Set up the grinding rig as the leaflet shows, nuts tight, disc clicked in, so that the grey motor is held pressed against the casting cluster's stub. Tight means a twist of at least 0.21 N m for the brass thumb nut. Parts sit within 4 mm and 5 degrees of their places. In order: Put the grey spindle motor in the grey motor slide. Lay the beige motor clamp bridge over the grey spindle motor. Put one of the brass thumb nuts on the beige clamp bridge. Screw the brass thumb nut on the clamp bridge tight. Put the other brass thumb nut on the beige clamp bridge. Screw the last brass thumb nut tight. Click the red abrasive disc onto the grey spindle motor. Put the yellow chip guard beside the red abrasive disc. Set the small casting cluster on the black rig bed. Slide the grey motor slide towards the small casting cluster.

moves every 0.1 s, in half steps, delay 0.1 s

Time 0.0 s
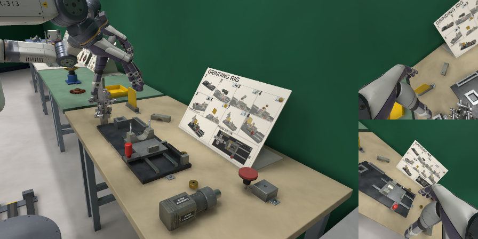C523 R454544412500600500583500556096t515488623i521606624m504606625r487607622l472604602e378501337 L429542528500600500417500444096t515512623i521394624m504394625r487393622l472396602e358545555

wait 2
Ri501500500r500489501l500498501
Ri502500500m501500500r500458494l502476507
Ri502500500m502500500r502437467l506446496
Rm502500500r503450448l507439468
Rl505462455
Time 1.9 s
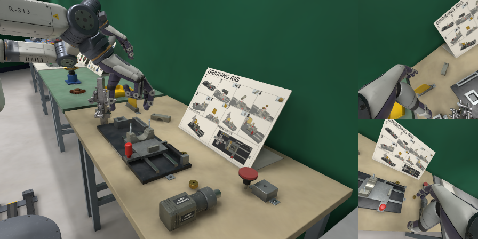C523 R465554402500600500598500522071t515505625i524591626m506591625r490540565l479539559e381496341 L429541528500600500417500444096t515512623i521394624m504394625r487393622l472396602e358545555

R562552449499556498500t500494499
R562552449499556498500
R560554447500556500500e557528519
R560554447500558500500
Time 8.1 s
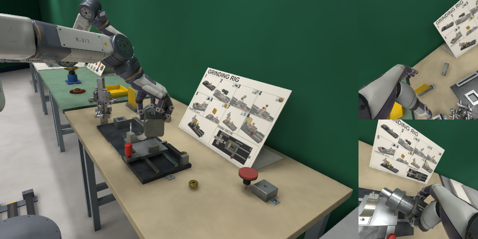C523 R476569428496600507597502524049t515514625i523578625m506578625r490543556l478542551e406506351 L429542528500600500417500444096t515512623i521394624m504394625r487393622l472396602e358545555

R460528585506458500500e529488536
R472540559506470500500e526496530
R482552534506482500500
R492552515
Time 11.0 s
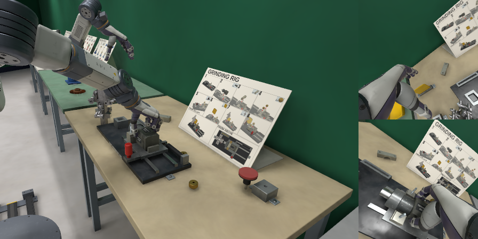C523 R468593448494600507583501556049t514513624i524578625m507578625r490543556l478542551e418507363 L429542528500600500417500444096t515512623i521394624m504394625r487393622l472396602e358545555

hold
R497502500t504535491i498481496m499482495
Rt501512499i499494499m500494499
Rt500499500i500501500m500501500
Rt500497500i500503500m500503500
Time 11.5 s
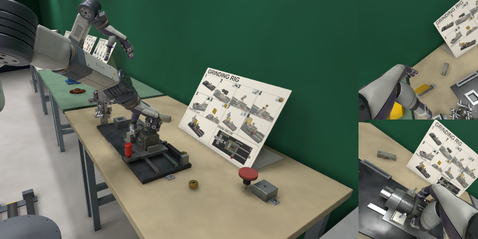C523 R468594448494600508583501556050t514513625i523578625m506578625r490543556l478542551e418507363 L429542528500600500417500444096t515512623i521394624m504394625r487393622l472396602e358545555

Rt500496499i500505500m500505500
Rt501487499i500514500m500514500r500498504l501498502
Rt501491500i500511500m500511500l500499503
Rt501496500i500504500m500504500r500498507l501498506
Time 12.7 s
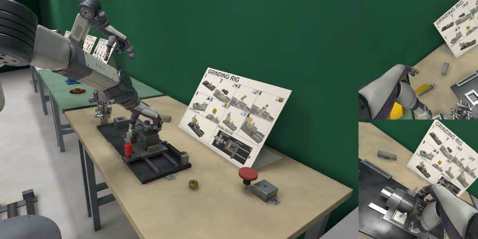C523 R467594448494600508583501556071t515504624i523590626m506590625r490541565l479539558e418507363 L429542528500600500417500444096t515512623i523395624m506394625r489459583l478458589e358545555

Ll500500492
R500498500 Lr500500496l501500495
R500488500 Ll501500496
R500476500 Lr500500498l500499497
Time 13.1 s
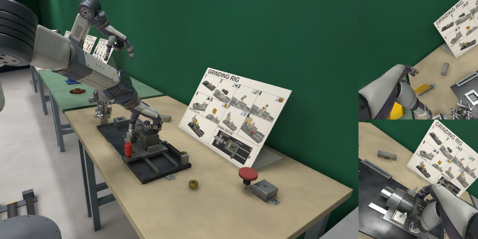C523 R467594448494600508583501556071t515504624i523590626m506590625r490541566l478539559e418507363 L429542528500600500417500444096t515512623i523394624m506394625r490460569l479462562e358545555

R498456501 Lr500500499
R497440500
R491436502499496498500
R483438505497492497500
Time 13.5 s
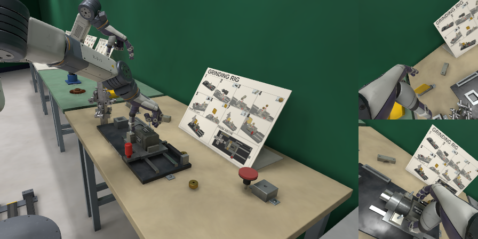C523 R467585448494600508583501555071t515504624i523590626m506590625r490541566l478539559e416505362 L429542528500600500417500444096t515512623i523394624m506394625r490460566l479461559e358545555

R473434508493486495500
R464428510492482494500
R461432510492482494500
R467444508495484494500
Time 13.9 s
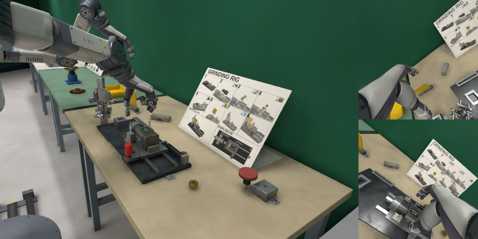C523 R462571449497600503578500563071t515504624i523590626m506590625r490541566l478539559e411501359 L429542528500600500417500444096t515512623i523394624m506394625r490460566l479461559e358545555

R478460506496488495500
R486476505
R494490502497496500500
hold
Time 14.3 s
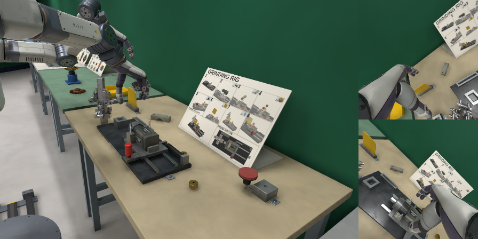C523 R457562450500600500572500569071t515504624i523590626m506590625r490541566l478539559e408498357 L429541528500600500417500444096t515512623i523394624m506394625r490460566l479461559e358545555

R500498500500500500500
R500500500
hold
hold
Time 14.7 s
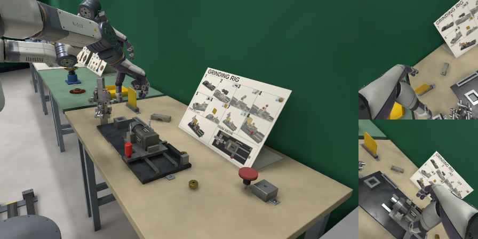C523 R456562450500600500572500569071t515504624i523590626m506590625r490541566l478539559e408498357 L429541528500600500417500444096t515512623i523394624m506394625r490460566l479461559e358545555

B500500495
B500500482
B500500464
B500500449
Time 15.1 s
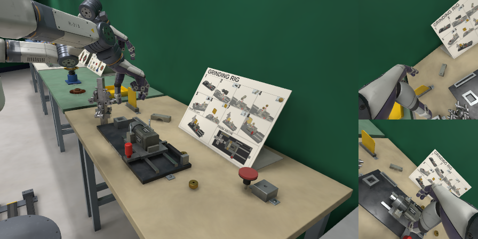C523 R456562445500600499574500567071t515504624i523590626m506590625r490541566l478539559e406498355 L432542524500600500415500447096t515512623i523394624m506394625r490460566l479461559e360545554

B500500441
B500500440
B500500448
B500500461
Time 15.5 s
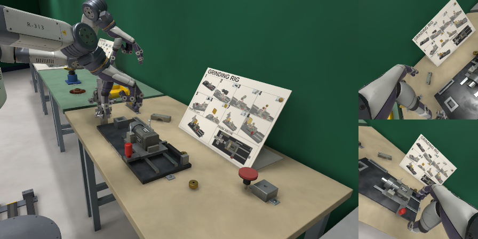C523 R454562418500600500585500553071t515504624i523590626m506590625r490541566l478539559e389498340 L443541501500600500407500462096t515512623i523394624m506394625r490460566l479461559e377545543

B500500479
hold
hold
hold
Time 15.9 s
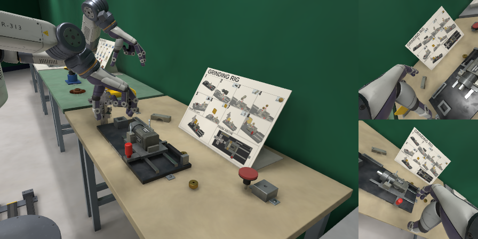C523 R452562411500600500588500548071t515504624i523590626m506590625r490541566l478539559e381498334 L446541493500600500405500468096t515512623i523394624m506394625r490460566l479461559e384544538

hold
hold
L504508505500504500500
L512522514500508500500e490506522
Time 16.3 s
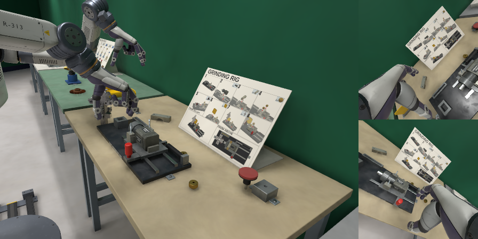C523 R452562411500600500588500548071t515504624i523590626m506590625r490541566l478539559e381498334 L446542494500600500405500468096t515512623i523394624m506394625r490460566l479461559e384545538

L524542527500514500500e480502544
L534560539500520500500e472506556
L545580551500528500500e467524556
L551594559500532500500e466544546
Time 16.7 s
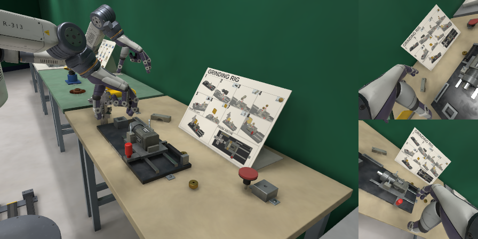C523 R452562411500600500588500548071t515504624i523590626m506590625r490541566l478539559e381498334 L451551500500600501402500479096t515512623i523394624m506394625r490460566l479461559e380545546

L557602562497536500500e468558530
L559606565497536500500e472562517
L558606566499536498500e478548511
L557604565500536497500
